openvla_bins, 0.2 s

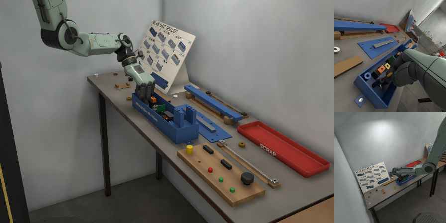R -90 -42 1529, 2 92 39, 70 26 -66, 0, tips 13 65 141, 25 43 140, 8 55 75, -14 52 67. Base. Camera 671, 2 -90 -43

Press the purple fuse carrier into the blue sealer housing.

128 128 128 128 128 128 0 126 117 133 127 138 132 128 129 127 128 128 127 128 128 128
